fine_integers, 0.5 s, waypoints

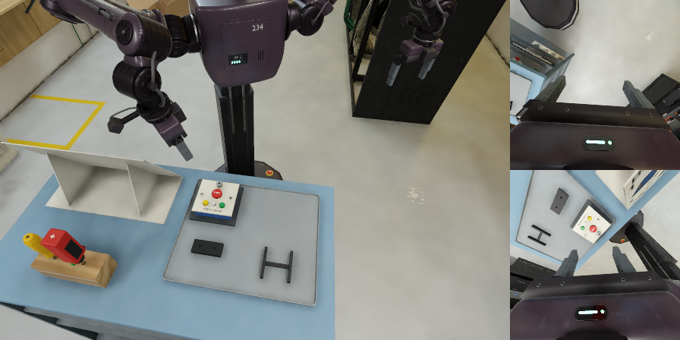R 463 -270 309, -8 20 -98, -96 -29 2, 66. L 365 465 292, 0 0 -100, 0 100 0, 110. Base. Camera 992 -242 822, -60 19 -78, 30 95 -1
46337,-27035,30939,-24219,17996,2724,6564,36532,46536,29206,4,-31391,47,11000,0,0,0

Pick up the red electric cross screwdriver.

53259,-37540,31633,-14477,24712,2510,6563,36542,46361,29264,3,-31396,35,11000,19,-10,1
